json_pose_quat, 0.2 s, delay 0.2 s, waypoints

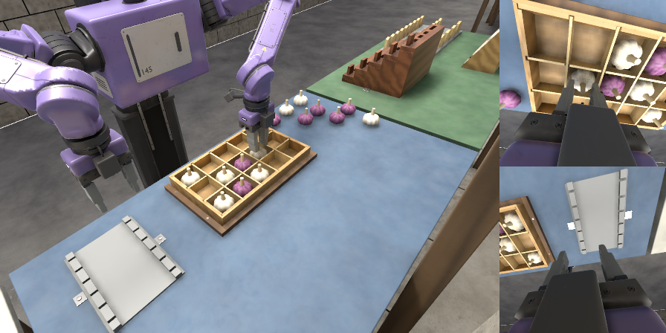R 453 -340 172, 0 0 -100, 1 -100 0, 60. L 448 64 62, 0 0 -100, 1 -100 0, 32. Base. Camera 933 -426 582, -55 51 -66, 71 70 -5
{"right": {"position": [0.453, -0.340, 0.172], "rotation": [0.001, 1.000, 0.007, 0.001], "gripper": 0.060}, "left": {"position": [0.448, 0.064, 0.062], "rotation": [0.001, -1.000, -0.007, 0.001], "gripper": 0.032}, "base": [0.000, 0.000, 0.000]}

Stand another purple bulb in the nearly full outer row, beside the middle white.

{"right": {"position": [0.452, -0.339, 0.172], "rotation": [0.000, 1.000, 0.008, -0.002]}, "left": {"position": [0.463, 0.121, 0.092], "rotation": [-0.001, -1.000, -0.011, 0.000]}, "base": [0.000, 0.000, 0.001]}
